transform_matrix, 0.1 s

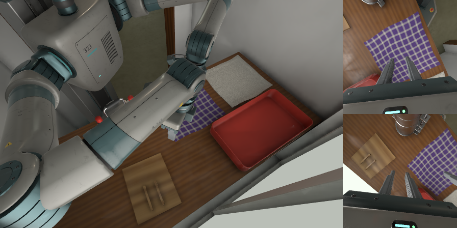R 522 -175 981, -10 -6 -99, -1 100 -6, 35. L 490 34 918, -10 -2 -100, -56 83 4, 38. Base. Camera 636 -409 1527, -24 46 -86, 91 41 -3
right matrix: -0.995 -0.013 -0.096 0.522 -0.007 0.998 -0.059 -0.175 0.096 -0.058 -0.994 0.981; gripper: 0.035
left matrix: -0.824 -0.558 -0.096 0.490 -0.558 0.829 -0.021 0.034 0.091 0.037 -0.995 0.918; gripper: 0.038
base: 0.000 0.000 0.000

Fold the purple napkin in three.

right matrix: -0.970 -0.229 -0.081 0.519 -0.224 0.973 -0.058 -0.167 0.092 -0.038 -0.995 0.965
left matrix: -0.752 -0.656 -0.064 0.523 -0.656 0.754 -0.012 0.043 0.056 0.033 -0.998 0.915; gripper: 0.034
base: 0.000 0.000 0.001
